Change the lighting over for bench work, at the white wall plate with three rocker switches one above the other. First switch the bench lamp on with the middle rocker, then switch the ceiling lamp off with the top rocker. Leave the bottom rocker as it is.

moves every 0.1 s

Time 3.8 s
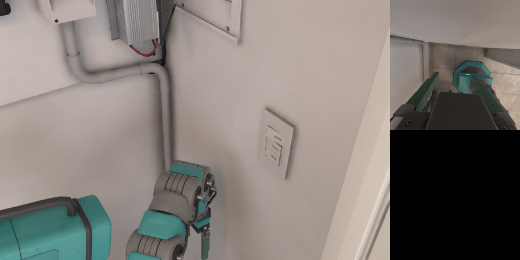C537 R497739430500600500555500416080e477668373

R500499499500500500460
R502495494501500498460
R505488485504499496460
R507478475508498493460
R509468469510497491460
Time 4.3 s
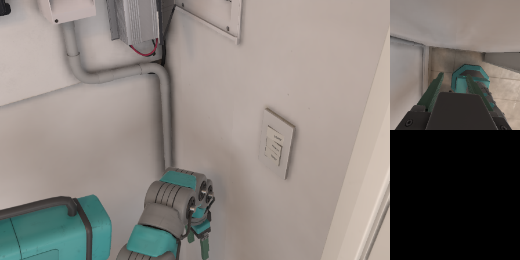C537 R498734424506600507556502417056e473667363

R510463468511497489460
R510460470512497488460
R510459473512497488462
R510458476512498487500
R510458480513498487500
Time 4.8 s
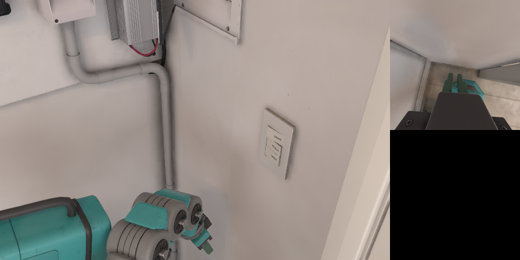C537 R504709407529590533562508422007e462666335

R509458482513497488500
R509459484512497488500
R509458487512497487500
R509459490512497487500e494506472
R509460491513497488500e496506473
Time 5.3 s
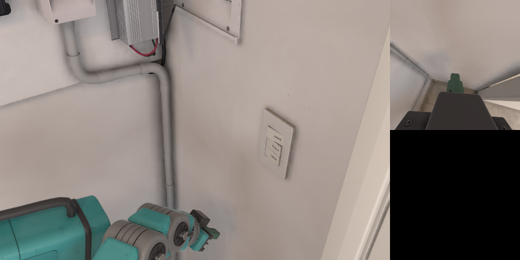C537 R508686399545570555569511429000e456669317

R508461492513497488500e494507475
R508461494513497487500
R508462496513497487500
R508463497513497488500
R507464497513497488500
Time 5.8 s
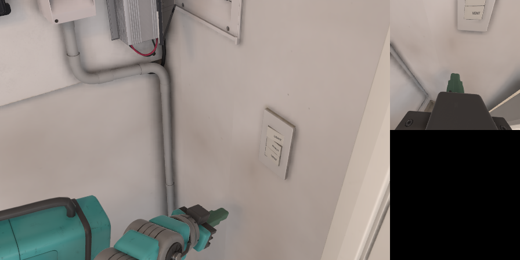C537 R512664396555543572576511436000e454673305

R507464498513497487500
R506465500513497487500
R507467501513497488500
R507469501513497488500
R506470501514497487500
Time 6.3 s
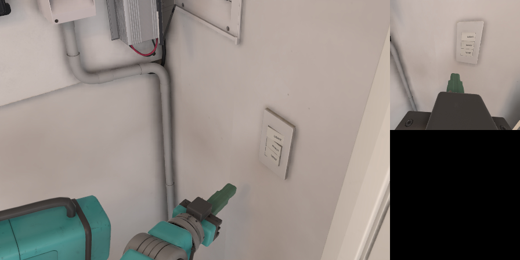C537 R515646396557511581581507442000e455677298

R506470501514497487500
R506473502513496487500
R506477504512497488500
R505481503510498491500
R504487503508498493500
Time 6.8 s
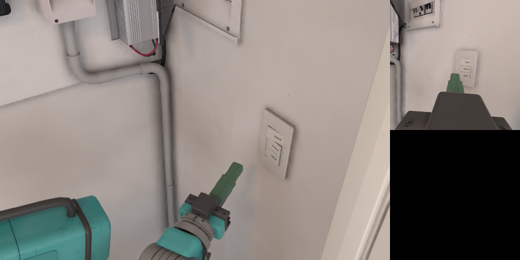C537 R517633396553483583585502447000e459681294

R503491502506498495500
R502494501503499497500
hold
hold
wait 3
R502501500
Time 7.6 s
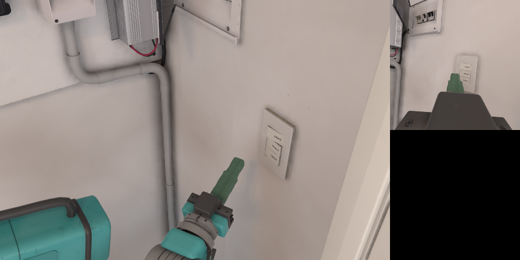C537 R518630396550476583586500448000e460682294

R503501501
R502500501
hold
hold
R511500505
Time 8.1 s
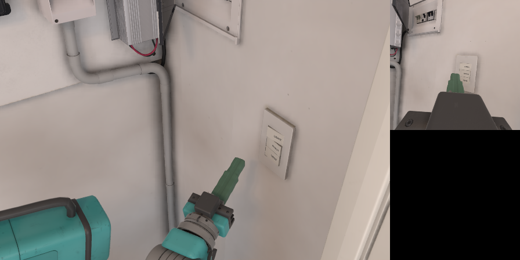C537 R518630397550476583586500448000e461682294

R522499510
R529499514
R531499516
R526499514501500500500
R518499509
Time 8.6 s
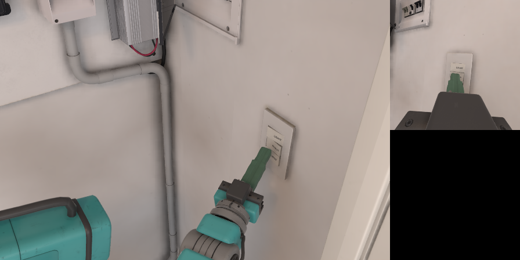C537 R533629404550476583586500449000e472679300

R513500506
R510501506
R508501506
R508501505
R507501505
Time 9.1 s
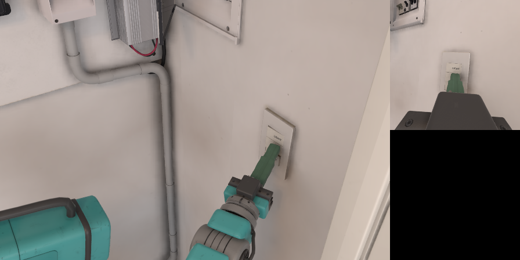C537 R537629406550476583586500449000e476678303

R507501505
hold
hold
R498501500
R490500495
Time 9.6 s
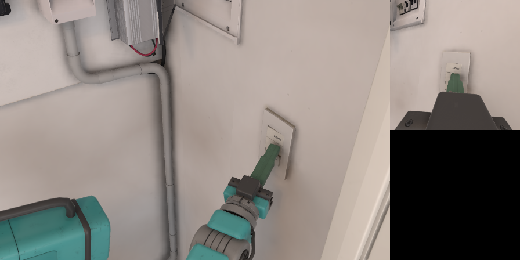C537 R536630406550476583586500449000e476678303

R485498496
R485494500
R488489510
R490485518
R496488518
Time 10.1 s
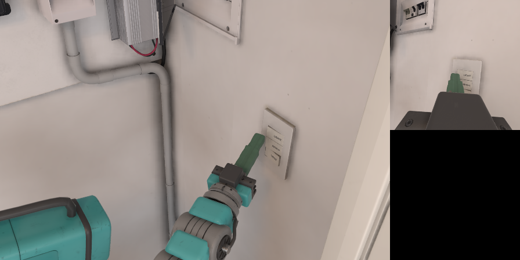C537 R529625409550476583586500448000e470675306

R502492512
R507496506
R509499504
R509500504
R508500505
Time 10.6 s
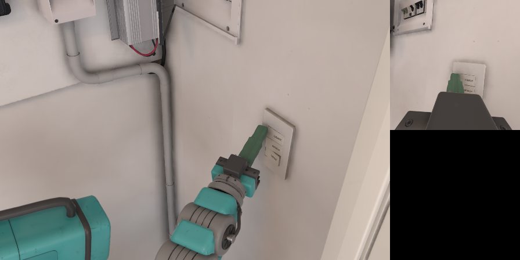C537 R531623413550476583586500449000e472673310

R509500505
R509500505
hold
hold
R502501500
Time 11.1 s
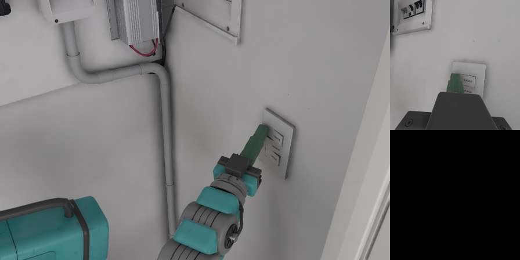C537 R532623414549476584586500449000e474673310

R495501494500501500540
R486503485500501500540
R479504476500501500540
R477505470500500500540
R478507469500500500540e486515471
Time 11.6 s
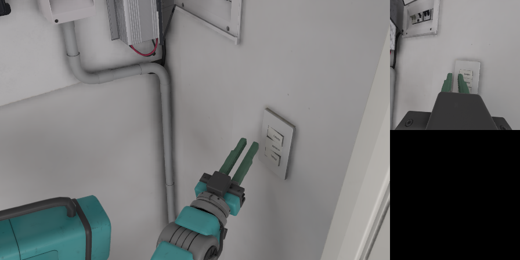C537 R522625402550475583586500448019e465677302

R482508474499500500540e489514474
R486507478499500500540e490510480
R491506485499500501540e492508486
R494503490500500501539e495506490
R498501494e498503494
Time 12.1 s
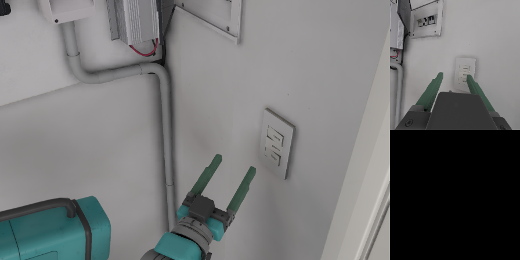C537 R516628393551476583585500448059e460683292

R500500498e499501497
hold
hold
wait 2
R501499500
hold
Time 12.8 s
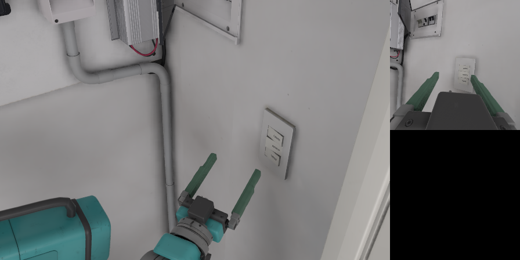C537 R515628392550476583585500448080e460683291

hold
hold
hold
hold
hold
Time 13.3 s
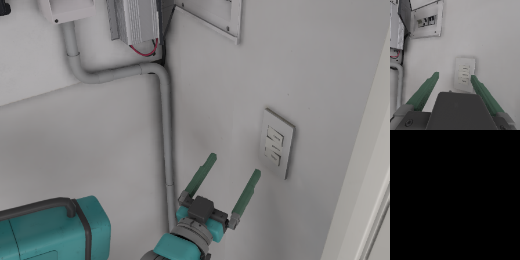C537 R515628392550476583585500448080e460683291

hold
hold
hold
hold
hold
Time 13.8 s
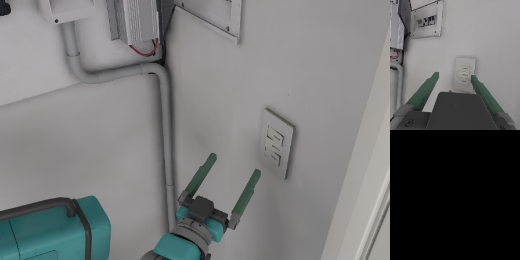C537 R515628392550476583585500448080e460683291

done
